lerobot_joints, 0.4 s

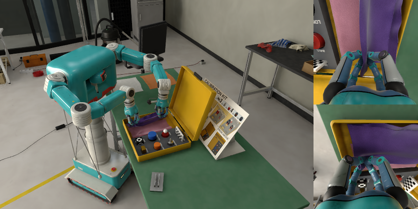R joints 77 40 -69 106 75 -87 77, 449 -100 62, 13 3 -99, 99 6 14, 2, tips 0 -9 120, 4 0 118, 0 7 120, -11 0 121. L joints 88 20 -75 54 -86 81 -127, 565 32 64, -2 -14 -99, -100 -5 3, 4, tips 0 10 121, 7 0 120, 0 -8 121, -8 0 120. Torso joints 384. Base. Camera 1100 -1032 952, -39 73 -56, 89 46 -1
{"right_j1.pos": 77.1, "right_j2.pos": 40.0, "right_j3.pos": -69.3, "right_j4.pos": 105.8, "right_j5.pos": 75.4, "right_j6.pos": -87.4, "right_j7.pos": 76.7, "right_grip.pos": 2, "right_thumb_x.pos": 0.0, "right_thumb_y.pos": -8.6, "right_thumb_z.pos": 120.5, "right_index_x.pos": 3.6, "right_index_y.pos": 0.0, "right_index_z.pos": 117.7, "right_middle_x.pos": 0.0, "right_middle_y.pos": 7.1, "right_middle_z.pos": 119.9, "right_ring_x.pos": -11.0, "right_ring_y.pos": 0.0, "right_ring_z.pos": 120.7, "left_j1.pos": 87.9, "left_j2.pos": 20.1, "left_j3.pos": -74.6, "left_j4.pos": 53.8, "left_j5.pos": -85.8, "left_j6.pos": 80.5, "left_j7.pos": -127.0, "left_grip.pos": 4, "left_thumb_x.pos": 0.0, "left_thumb_y.pos": 9.6, "left_thumb_z.pos": 120.8, "left_index_x.pos": 7.5, "left_index_y.pos": 0.0, "left_index_z.pos": 120.1, "left_middle_x.pos": 0.0, "left_middle_y.pos": -8.2, "left_middle_z.pos": 120.6, "left_ring_x.pos": -8.1, "left_ring_y.pos": 0.0, "left_ring_z.pos": 120.3, "t1.pos": 383.8, "forward.pos": 0.0, "left.pos": 0.0, "turn_left.pos": 0.0}

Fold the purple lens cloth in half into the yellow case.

{"right_j1.pos": 76.8, "right_j2.pos": 41.0, "right_j3.pos": -71.3, "right_j4.pos": 103.9, "right_j5.pos": 74.2, "right_j6.pos": -85.2, "right_j7.pos": 74.4, "right_grip.pos": 0, "right_thumb_x.pos": 0.0, "right_thumb_y.pos": 2.2, "right_thumb_z.pos": 114.2, "right_index_x.pos": -8.1, "right_index_y.pos": 0.0, "right_index_z.pos": 109.6, "right_middle_x.pos": 0.0, "right_middle_y.pos": -9.8, "right_middle_z.pos": 108.9, "right_ring_x.pos": 8.8, "right_ring_y.pos": 0.0, "right_ring_z.pos": 108.6, "left_j1.pos": 87.8, "left_j2.pos": 15.8, "left_j3.pos": -74.7, "left_j4.pos": 46.0, "left_j5.pos": -86.4, "left_j6.pos": 78.5, "left_j7.pos": -130.9, "left_grip.pos": 0, "left_thumb_x.pos": 0.0, "left_thumb_y.pos": -1.4, "left_thumb_z.pos": 114.3, "left_index_x.pos": -10.0, "left_index_y.pos": 0.0, "left_index_z.pos": 108.1, "left_middle_x.pos": 0.0, "left_middle_y.pos": 10.4, "left_middle_z.pos": 108.2, "left_ring_x.pos": 10.3, "left_ring_y.pos": 0.0, "left_ring_z.pos": 108.1, "t1.pos": 383.8, "forward.pos": -0.1, "left.pos": 0.0, "turn_left.pos": 0.0}
